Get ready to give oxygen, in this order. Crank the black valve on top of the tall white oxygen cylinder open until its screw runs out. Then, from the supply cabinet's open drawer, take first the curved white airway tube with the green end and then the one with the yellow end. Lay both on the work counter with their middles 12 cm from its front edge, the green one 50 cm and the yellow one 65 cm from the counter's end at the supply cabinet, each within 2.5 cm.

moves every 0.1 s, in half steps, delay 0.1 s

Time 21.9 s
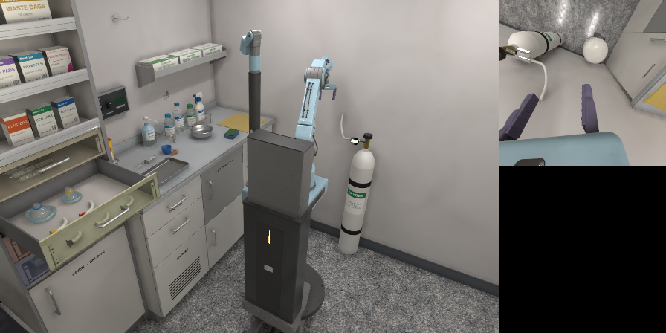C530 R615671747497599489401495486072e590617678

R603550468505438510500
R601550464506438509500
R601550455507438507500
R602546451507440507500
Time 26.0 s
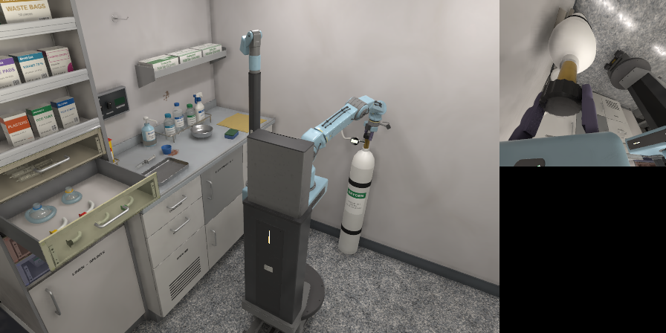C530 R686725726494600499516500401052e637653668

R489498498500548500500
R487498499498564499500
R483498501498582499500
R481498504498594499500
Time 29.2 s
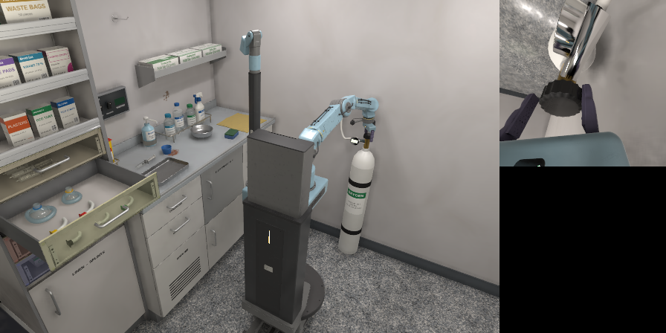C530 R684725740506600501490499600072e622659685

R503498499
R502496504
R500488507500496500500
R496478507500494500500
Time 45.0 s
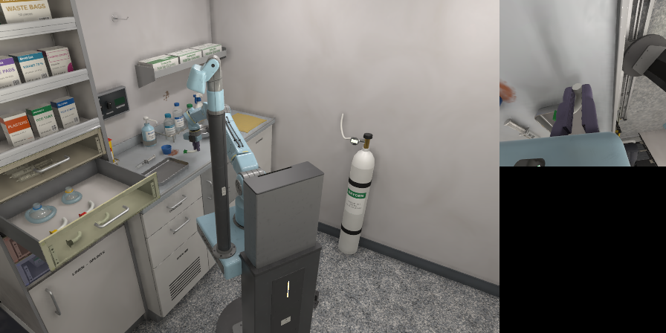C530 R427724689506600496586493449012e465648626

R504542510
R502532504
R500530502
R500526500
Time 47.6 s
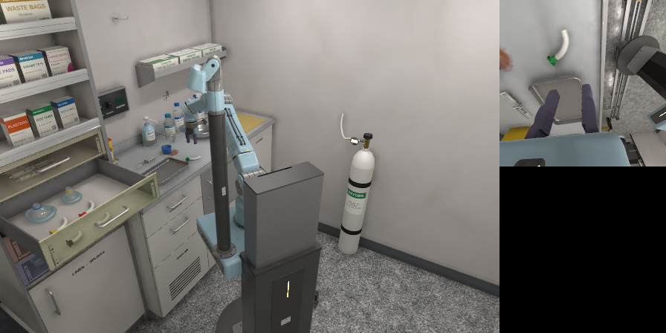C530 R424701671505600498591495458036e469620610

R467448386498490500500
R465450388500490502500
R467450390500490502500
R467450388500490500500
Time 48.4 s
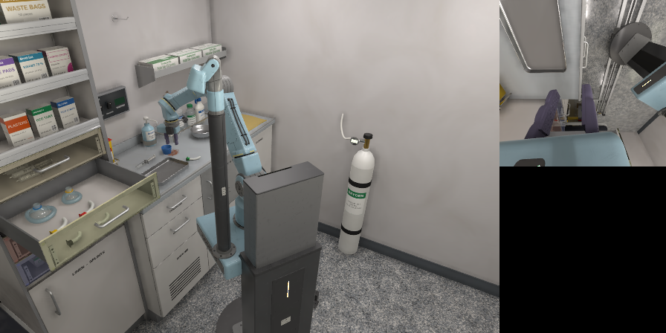C530 R409679622503600500596497473036e471597580

R465450388498490500500
R465454388498490502500
R461460390500490502500
R453466386500488502500
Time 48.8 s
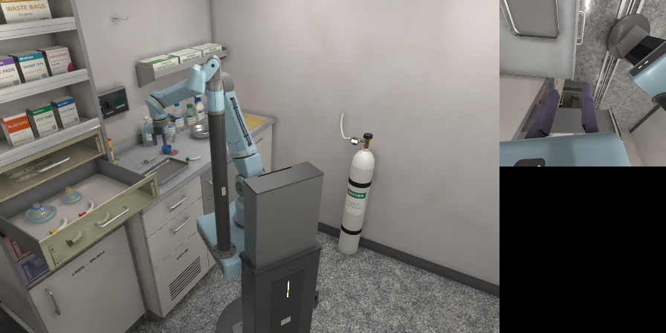C530 R401669597502600500598498481036e471592568

R447478388500488500500
R441488391500490500500
R435500393500492500500
R428512395500490502500
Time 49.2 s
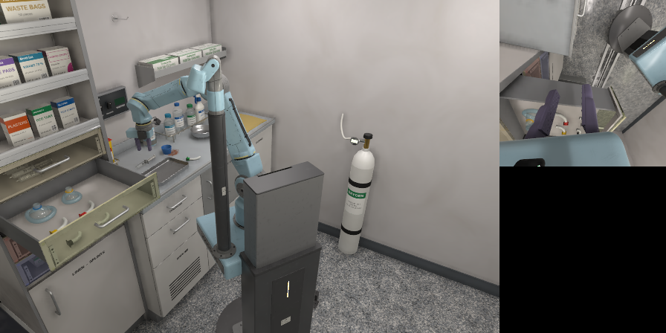C530 R389664572502600500599498489036e464594562

R426520399500490502500e435526477
R426522401500490502500
R428520407500490502500
R437518419500492502500
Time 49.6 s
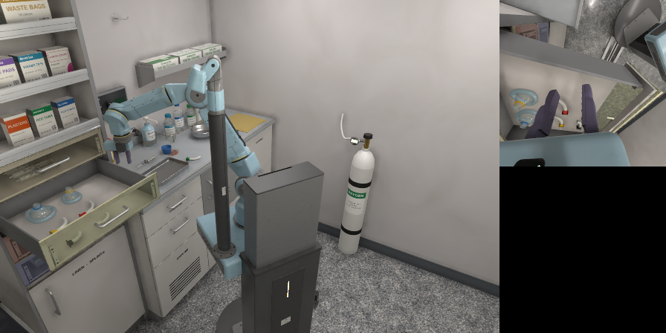C530 R373668550501600500600499496036e449601557

R453514436500494502500
R466510455
R481506473498498500500
R492504492
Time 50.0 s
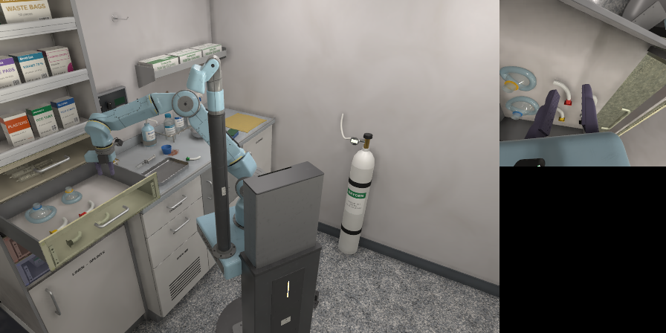C530 R363671538500600500600500500036e441606553

R498500500
hold
hold
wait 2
B496506500
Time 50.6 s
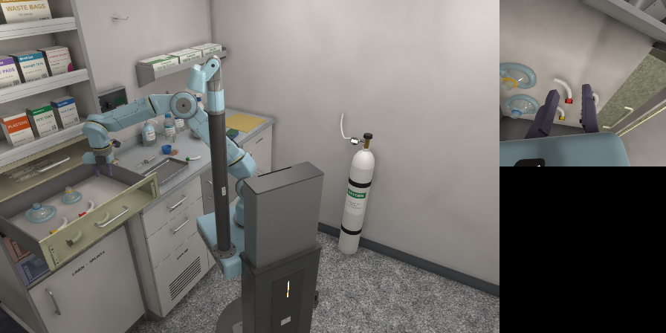C530 R363671537500600500600500500036e441606553

B489517500
B482530500
B477541500
B473548500
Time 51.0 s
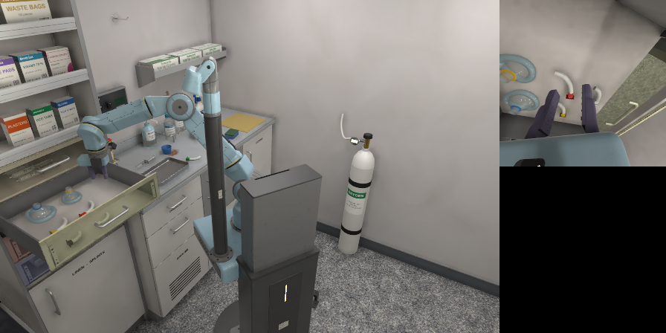C530 R357671528500600500600500500036e433606542

B469551500
B469551500
B473547500
B476541500
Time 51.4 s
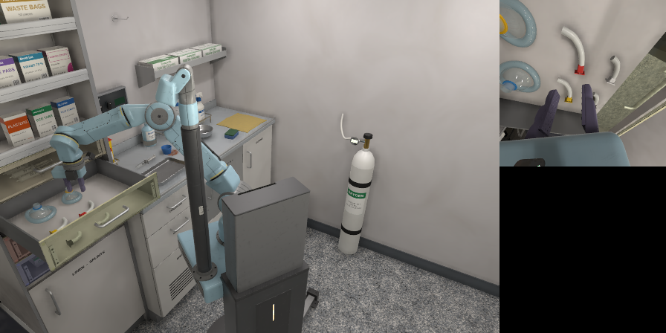C530 R344671506500600500600500501036e420606520

B482531500
B488520500
B495508500
hold
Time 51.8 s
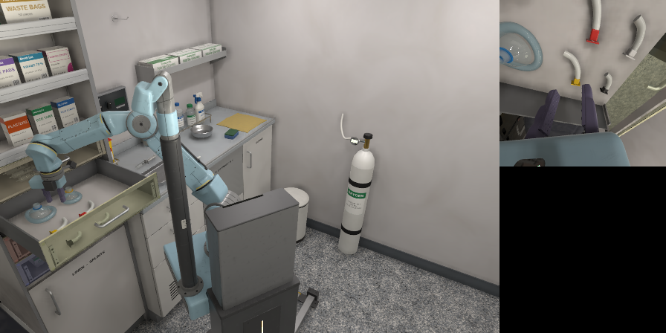C530 R336671494500600500600500500036e414606510

hold
hold
hold
hold
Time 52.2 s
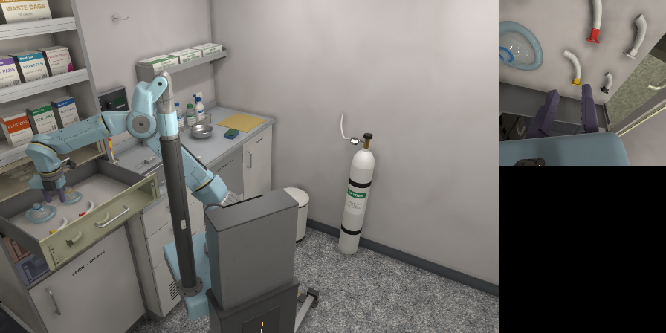C530 R336671495500600500600500500036e414606511

hold
R500514496
R498530492500502500500
R499552486
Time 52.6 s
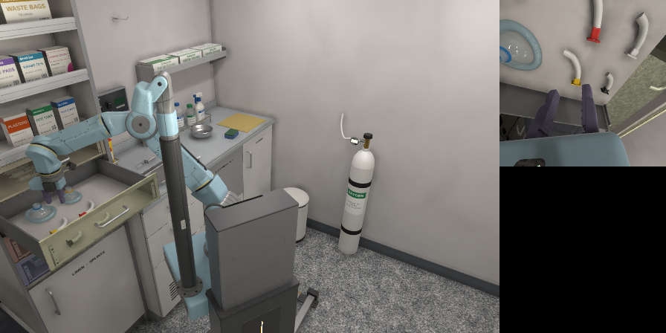C530 R336674494500600500600500500036e413607511

R499566484500504500500
R501570488
R500566494
R500554498
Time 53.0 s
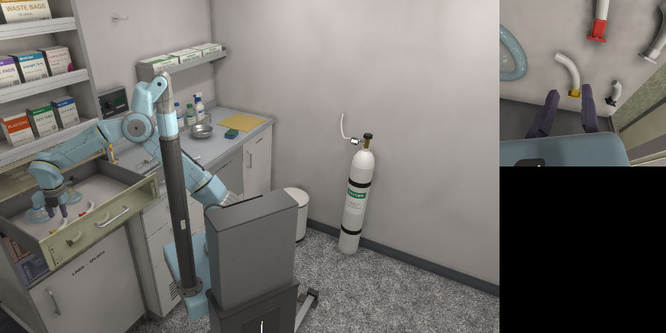C530 R336689491500600500600500498036e409610511

R500542498
R502534500
R500526500
R500514500
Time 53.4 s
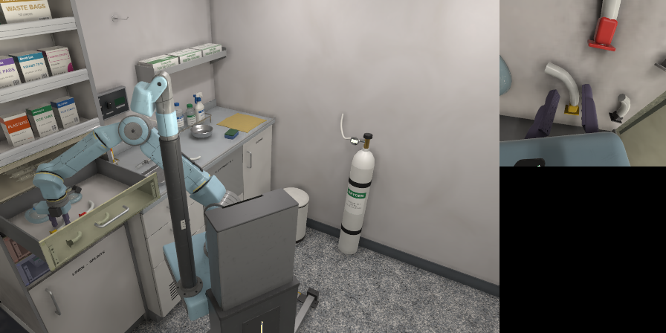C530 R336697491500600500600500498036e407613512

hold
hold
hold
R500500500500500500464
hold
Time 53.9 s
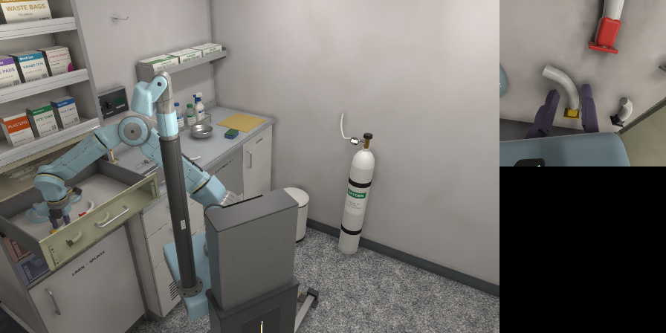C530 R336697491500600500600500498034e406613512

hold
hold
hold
hold
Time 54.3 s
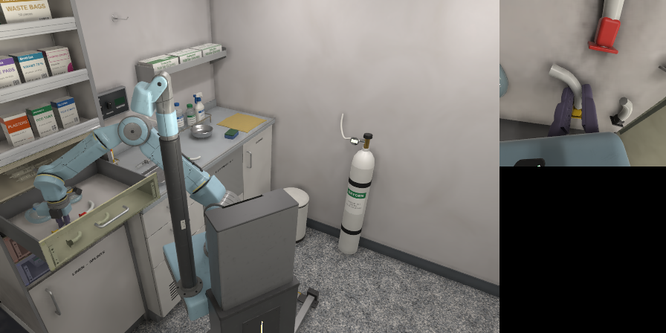C530 R336697491500600500600500498014e406613512

R500498500
R500484500
R500466500
R500446500
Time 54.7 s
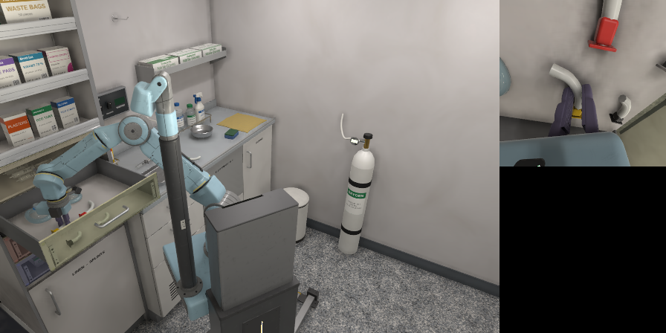C530 R336694491500600500600500498014e408612511

R498426502
R500406502
R504392506
R529406525
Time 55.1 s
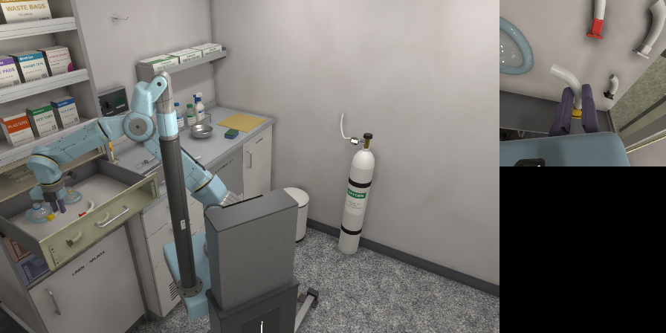C530 R336674492500600500600500498014e413606510

R552430548
R565458561
R564482557
R548494542
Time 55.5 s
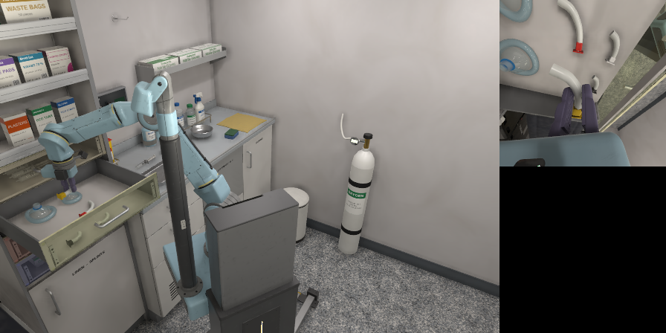C530 R349664503500600500600500498014e428597513

R529498527
R513500515
R504500504
hold
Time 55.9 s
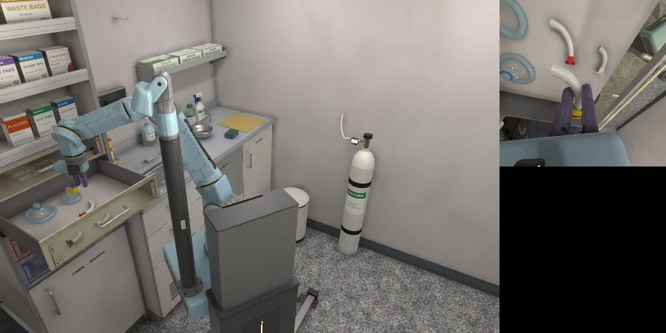C530 R353664507500600500600500498014e432595514

hold
B501499500
B503495500
B506489500
B511481500
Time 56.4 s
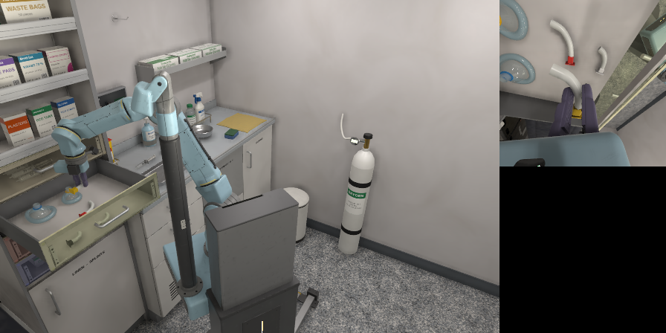C530 R354664508500600500600500498014e433595516

B516473500
B520465500
B524459500
B528454499
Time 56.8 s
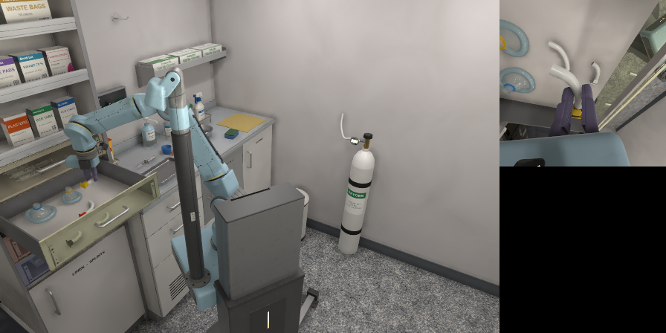C530 R362663520500600500600500498014e442595530

B530448499
B532445500
B534444500
B535441500
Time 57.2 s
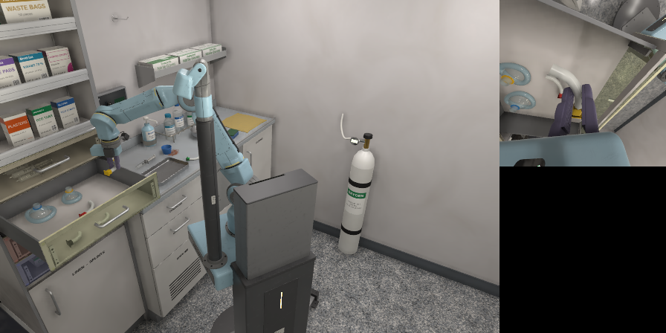C530 R376663543500600500600500498014e456595553

B534440499
B535440499
B535442500
B532446500
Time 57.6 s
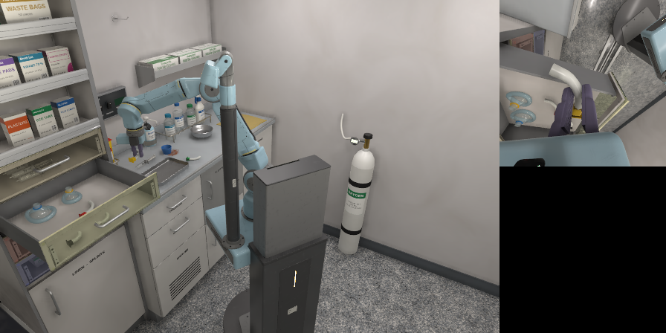C530 R392663569500600500600500498014e472595579

B529450500
B527454499
B525459499
B520465500
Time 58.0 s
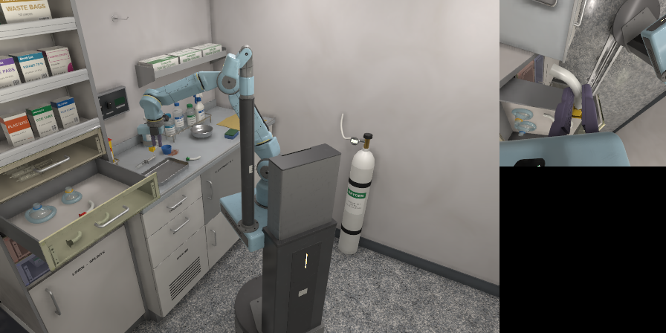C530 R405663591500600500600500498014e485595599

B516472500
B512480500
B507488500
hold
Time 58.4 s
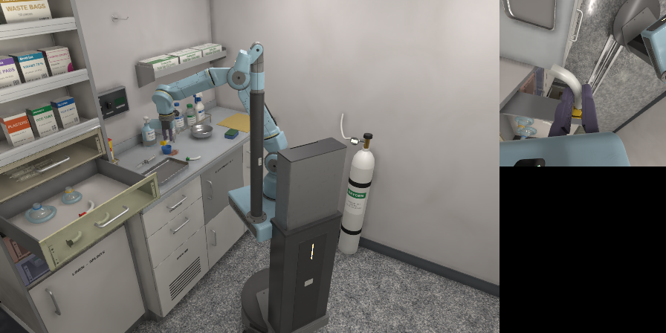C530 R412664602500600500600500498014e491595608

hold
hold
hold
hold
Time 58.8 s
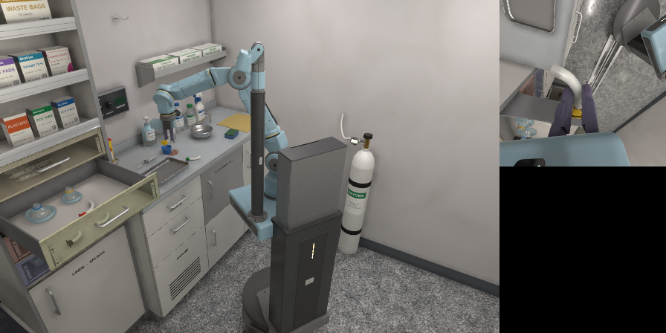C530 R412663601500600500600500498014e491595608

hold
R503506514500502500500
R509516532500504500500
R516526557500508500500
R523536577500512500500
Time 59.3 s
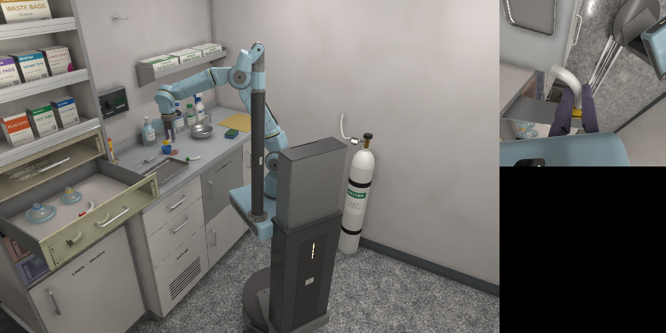C530 R413666606500600500600500495014e492595611

R526544595500514500500
R528550607500514500500
R532554611500516500500
R534554613500516500500
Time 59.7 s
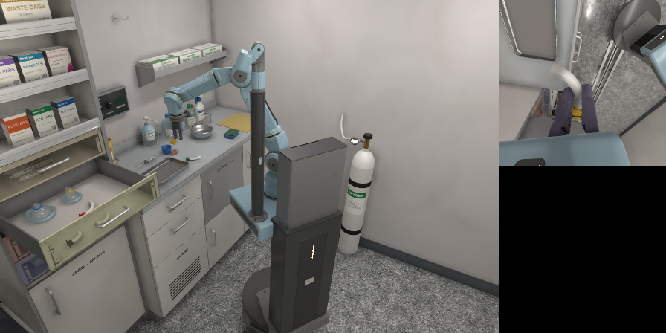C530 R419676628500600500599500485014e494596619

R532554613500516500500
R530552611500516500500
R530552611502514500500
R530552611502514500500
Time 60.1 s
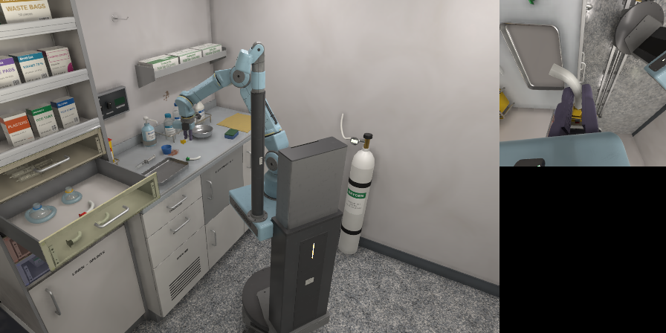C530 R426688652501600499596499473014e494601631

R530552609500516500500
R532554613500516500500
R532554611500516502500
R530552609502516502500
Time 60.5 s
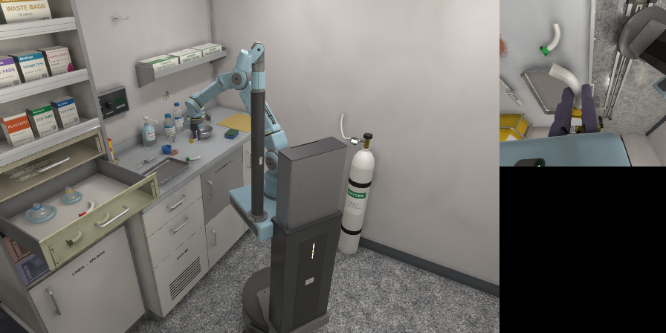C530 R433699677501600499592499462014e494609644

R530554611502516500500
R530554611502516500500
R528552597500514500500
R525554585500514500500
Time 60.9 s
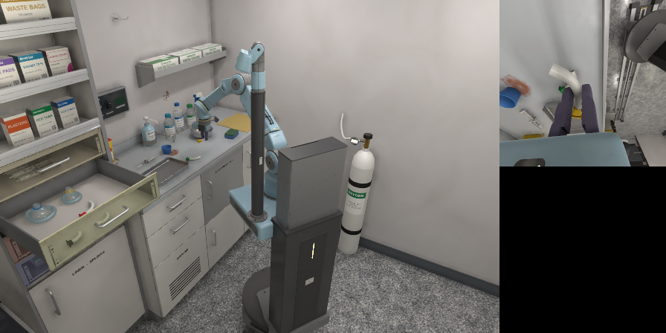C530 R440711701500600500587500451014e494621658

R519562571
R516568555
R511564536
R505556522
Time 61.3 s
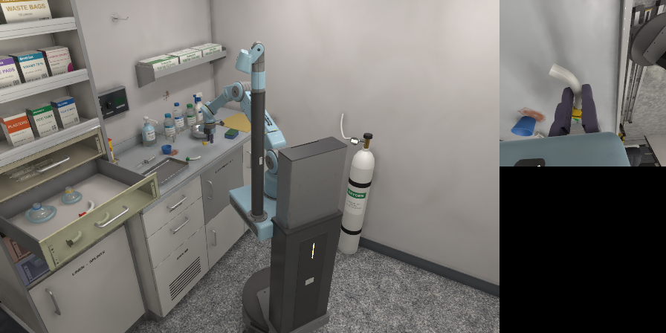C530 R444725715500600499585499447014e493633667

R504544512
R502534504
R500528500
R500526498
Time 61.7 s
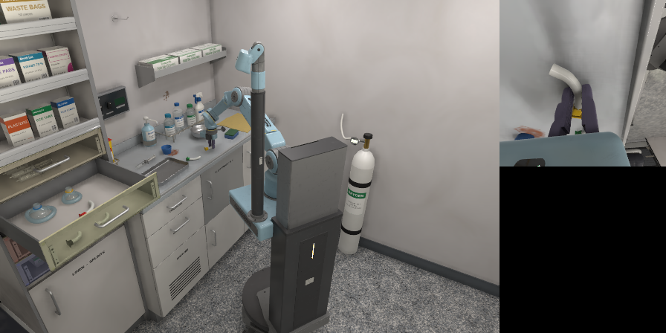C530 R444733718500600500585500447014e492638670

R500516500
hold
hold
R500504500500502500540
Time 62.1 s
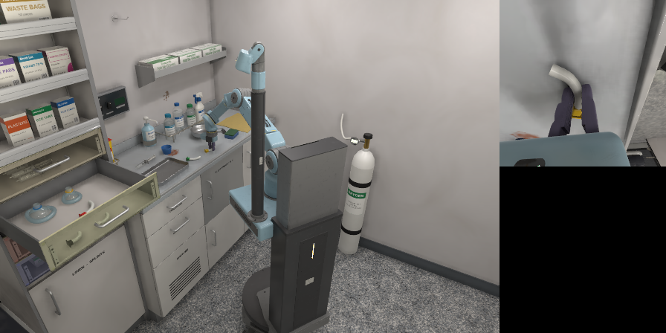C530 R444736718500600500585500447014e491639670

R502504498500502500540
R502500498500500500540
R500498498500498500540
R500492500500500498533
